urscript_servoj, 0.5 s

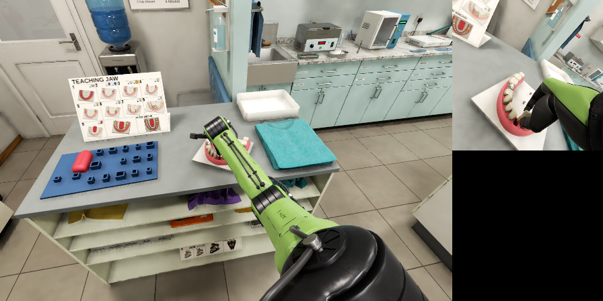R joints 32 30 76 -79 40, 608 -466 88, 3 -5 -100, 65 -76 6, 4, tips 16 33 124, 16 59 126, 7 44 68, -10 41 60. Torso joints 781. Base. Head -42 42. Camera 112 -56 663, 55 -50 -67, -67 -74 0
servoj([0.5549, 0.5191, 1.3238, -1.3730, 0.6916])
rq_move(245)
set_thumb([0.016, 0.033, 0.124])
set_index([0.016, 0.059, 0.126])
set_middle([0.007, 0.044, 0.068])
set_ring([-0.010, 0.041, 0.060])
set_torso([0.781])
set_base([0.000, 0.000, 0.0000])
set_head([-0.7317, 0.7324])

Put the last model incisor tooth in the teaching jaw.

servoj([0.5281, 0.5084, 1.2741, -1.2960, 0.7112])
rq_move(255)
set_thumb([0.016, 0.037, 0.123])
set_index([0.017, 0.054, 0.125])
set_middle([0.007, 0.044, 0.069])
set_base([0.000, 0.000, 0.0004])
